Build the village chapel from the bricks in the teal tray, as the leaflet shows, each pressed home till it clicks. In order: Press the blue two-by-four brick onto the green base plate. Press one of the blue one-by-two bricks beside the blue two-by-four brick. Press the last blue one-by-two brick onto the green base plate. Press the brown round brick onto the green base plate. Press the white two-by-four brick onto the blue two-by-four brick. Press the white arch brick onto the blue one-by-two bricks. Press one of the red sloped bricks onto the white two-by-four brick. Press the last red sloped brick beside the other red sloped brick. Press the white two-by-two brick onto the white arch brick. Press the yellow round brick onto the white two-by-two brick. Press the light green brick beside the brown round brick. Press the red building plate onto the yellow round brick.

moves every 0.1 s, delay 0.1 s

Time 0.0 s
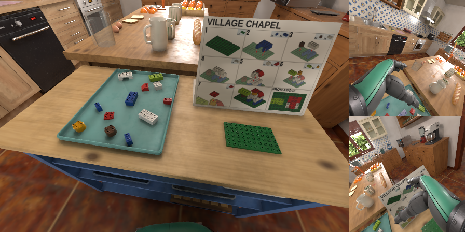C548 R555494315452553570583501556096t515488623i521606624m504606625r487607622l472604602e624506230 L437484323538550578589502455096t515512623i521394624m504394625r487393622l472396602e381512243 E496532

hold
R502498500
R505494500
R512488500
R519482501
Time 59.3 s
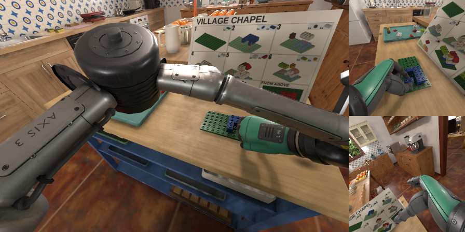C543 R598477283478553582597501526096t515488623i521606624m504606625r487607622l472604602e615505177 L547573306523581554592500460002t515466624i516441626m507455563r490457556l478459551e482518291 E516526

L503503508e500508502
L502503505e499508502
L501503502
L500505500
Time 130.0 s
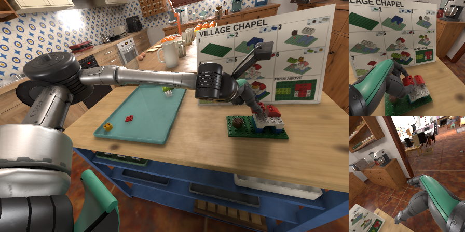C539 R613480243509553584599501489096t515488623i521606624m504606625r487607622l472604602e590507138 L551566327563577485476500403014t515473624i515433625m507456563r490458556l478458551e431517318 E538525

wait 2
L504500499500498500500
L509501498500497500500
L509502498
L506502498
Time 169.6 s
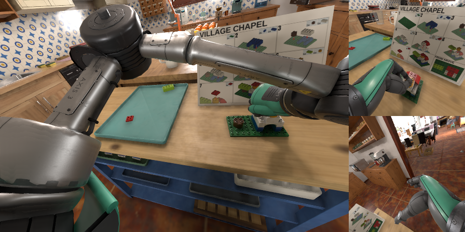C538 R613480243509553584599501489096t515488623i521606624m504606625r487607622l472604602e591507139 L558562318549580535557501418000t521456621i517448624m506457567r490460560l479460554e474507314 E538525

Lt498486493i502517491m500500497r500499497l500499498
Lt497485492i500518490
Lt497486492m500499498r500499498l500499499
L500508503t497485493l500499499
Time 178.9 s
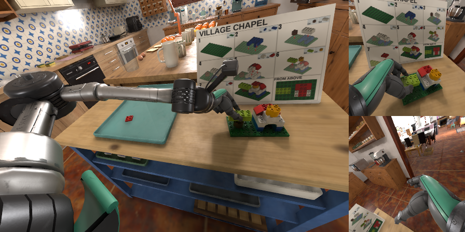C539 R613480243509553584599501489096t515488623i521606624m504606625r487607622l472604602e590507138 L538570326564575487480500402014t515473624i515433625m506455563r490457556l478458551e417524313 E538525

hold
hold
hold
L501501499500496500500
L501502499500492500500
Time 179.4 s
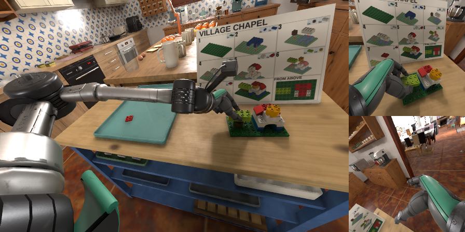C539 R613480243509553584599501489096t515488623i521606624m504606625r487607622l472604602e590507138 L537571326564575487480500402014t514473624i516432625m506455563r490457556l478458551e417524313 E538525

L501502499500494500500
L501502500
L500504500
L500505500
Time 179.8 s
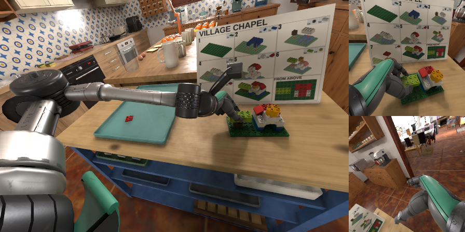C539 R613480243509553584599501489096t515488623i521606624m504606625r487607622l472604602e590507138 L538572326565575492487500401014t514473624i516432625m506455563r490457556l478458551e419523315 E538525

L500504499
hold
L499502499
L499502500
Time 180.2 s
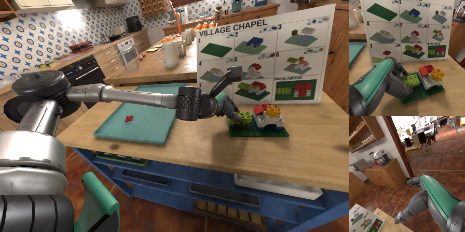C539 R613480243509553584599501489096t515488623i521606624m504606625r487607622l472604602e590507138 L538573326565575492487500401014t514473624i516432625m506455563r490457556l478458551e420524315 E538525

L499502501
L501502502
L502502501
L502503499
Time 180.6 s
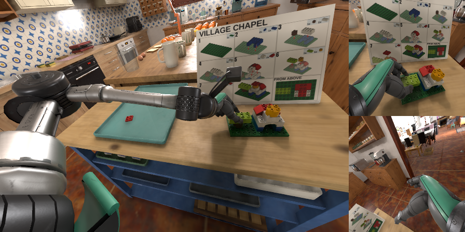C539 R613480243509553584599501489096t515488623i521606624m504606625r487607622l472604602e590507138 L538573327565575492487500401014t515473624i516433625m506455563r490457556l478458551e420524315 E538525

L500505499t503478493
L499507499
L499511499
L500512499
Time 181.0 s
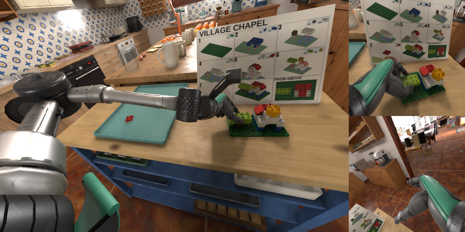C539 R613480243509553584599501489096t515488623i521606624m504606625r487607622l472604602e590507138 L538574327566575492487501401014t516473624i516432625m506455563r490457556l478458551e420525315 E538525

L500511499
Lt500479494
L501511499
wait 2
L500507499
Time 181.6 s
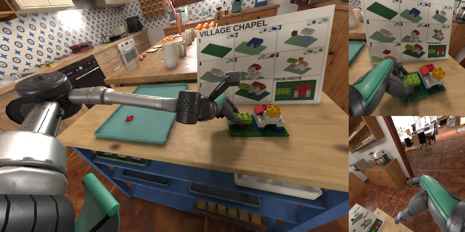C539 R613480243509553584599501489096t515488623i521606624m504606625r487607622l472604602e590507138 L538575327566575492487501401013t517473624i517433625m506455563r490457556l478458551e420525316 E538525

L500504499t500483495i501517495
L501503499t500494499i500506499
L501502499t500501500i500499500
hold
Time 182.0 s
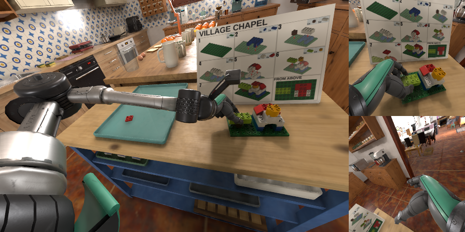C539 R613480243509553584599501489096t515488623i521606624m504606625r487607622l472604602e590507138 L538574326566575492487501401014t517473624i516432625m506455563r490457556l478458551e420525315 E538525

Lt500502500i500499500
L500500500t500502500i500499500
Lt500502500
hold
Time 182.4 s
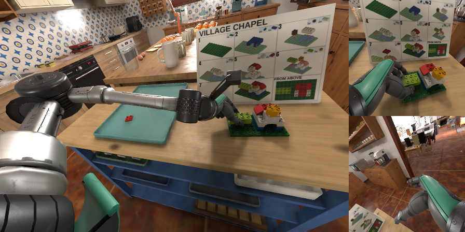C539 R613480243509553584599501489096t515488623i521606624m504606625r487607622l472604602e590507138 L538575326565575492487500401018t517476624i516429625m506455563r490457556l478458551e420525315 E538525

hold
L500493500
L500486500
L500482499t500501500m500500502r500501501l500501501
L500483499t499502500i499499500m500501506r500500503e499490499
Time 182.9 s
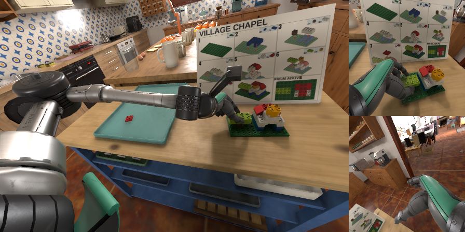C539 R613480243509553584599501489096t515488623i521606624m504606625r487607622l472604602e590507138 L538572326565575492487500401019t517477624i516429625m506455563r490457556l478458551e419524315 E538525

L500489500r500501504l501502505e499493498
Li499498500m500500506r500501503l501501503
Lt499501500m500500506r500503504l501501505
Lr500502504l500501504
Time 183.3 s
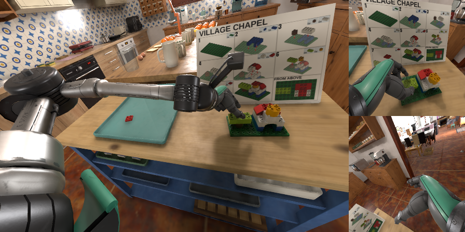C539 R613480243509553584599501489096t515488623i521606624m504606625r487607622l472604602e590507138 L538567326565575492487500401021t516478624i515428625m506456569r490458560l478460555e419522314 E538525

Lr500500501l500500501
Lt499504501i499495501r500498500
Lt499514502i499485502r500499501
Lt500524501i500476500r500500502l500500501
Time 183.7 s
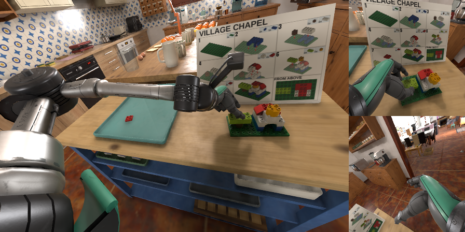C539 R613480243509553584599501489096t515488623i521606624m504606625r487607622l472604602e590507138 L538567326565575492487500401024t515480624i515426625m506456574r490459563l478460557e419522314 E538525

Lt500526498i501475497r500500502
Lt500519497r500500502l500500502
hold
Lr500501501l501500501
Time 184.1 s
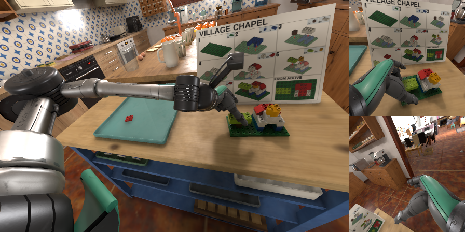C539 R613480243509553584599501489096t515488623i521606624m504606625r487607622l472604602e590507138 L538567326565575492487500401066t515508624i515397624m506456574r490459565l478460558e419522314 E538525

Li500499500
Ll501501501
hold
L499499500t500493501i500503501
L495498502500500501500t500489502i500508502
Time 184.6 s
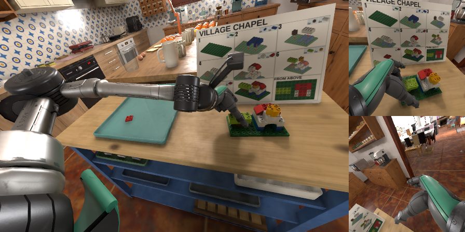C539 R613480243509553584599501489096t515488623i521606624m504606625r487607622l472604602e590507138 L538567326565575492487500401071t515512623i515394624m506456574r490460566l479461560e419522314 E538525

L489496503500499503500t500487501i500511502
L478493506501498506500t500489498i500513499
L467491510501497509500t500490492i500511494
L457493512501497511500t500489485i500510488
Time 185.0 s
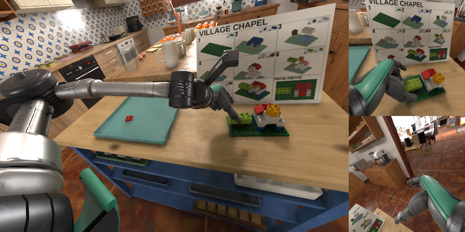C539 R613480243509553584599501489096t515488623i521606624m504606625r487607622l472604602e590507138 L532566328562578493489500401050t515497624i515408626m506456574r490460566l479461560e415522312 E538525

L451495514501497512500t501491485i501511484
L449497515501497512500t501496491i501508488
L449499515501497512500t500496496i500503495
L448500516500497512500t499498500i499499501
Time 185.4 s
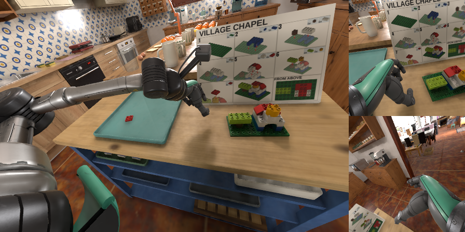C539 R613480243509553584599501489096t515488623i521606624m504606625r487607622l472604602e590507138 L512564334548587497493500400030t516485608i516423609m506456574r490460566l479461560e402528303 E538525

L448501516500497512500t500493498i500505498m500500498r500500498l500499498
L448502516500496511500t500499499i500502499m500500501r500500499l500500499
L448502516500497510500t501494498i501506498m500500499r500500499l500500499e483523474
L448503516500497510500t501502500i500498501m500500501r500500501l500500501e485523475
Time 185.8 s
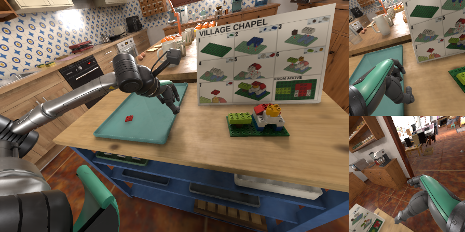C539 R613480243509553584599501489096t515488623i521606624m504606625r487607622l472604602e590507138 L489564341534594499498500400023t516480606i516426607m506456573r490460565l479461558e391537293 E538525

L448503515500497509500t500502500e489520476
L448505515500497509500e490518476
L448505516500498509500e491515477
L448507516500498508500e493512478
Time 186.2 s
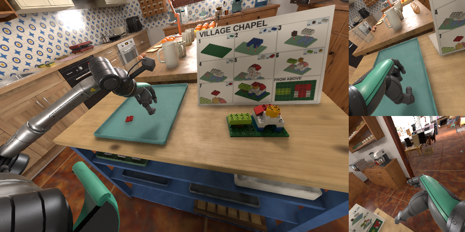C539 R613480243509553584599501489096t515488623i521606624m504606625r487607622l472604602e590507138 L466567348521598500502500400026t516481606i516425608m506456574r490460566l479461559e386547282 E538525

L449508515500498507500e494510479
L451509515500498507500e495509481
L453511514500498506500e497507484
L462512511500498505500e497505486
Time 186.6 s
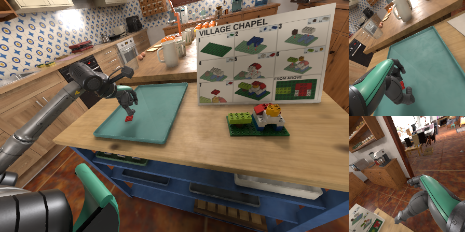C539 R613480243509553584599501489096t515488623i521606624m504606625r487607622l472604602e590507138 L444570354511599500505500400026t516482606i516424608m506456574r490460566l479461559e383552272 E538525

L471513508500499504500e498505489
L483508505
L492504502
L497501501500499501500
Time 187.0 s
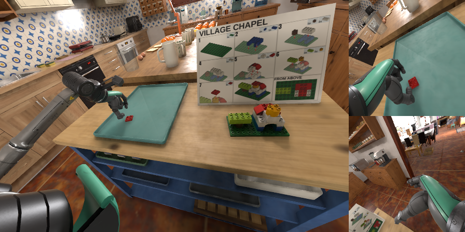C539 R613480243509553584599501489096t515488623i521606624m504606625r487607622l472604602e590507138 L431575358506600500506500400026t516482606i516424608m506456574r490460566l479461559e382554267 E538525

hold
L501500500
hold
hold
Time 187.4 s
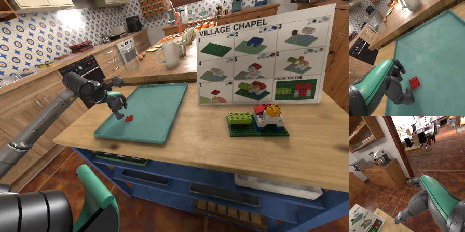C539 R613480243509553584599501489096t515488623i521606624m504606625r487607622l472604602e590507138 L430575358505600500507500400026t516482606i516424608m506456574r490460566l479461559e382553267 E538525

hold
L502505499
L503512498
L504518498
L503520498e500506494
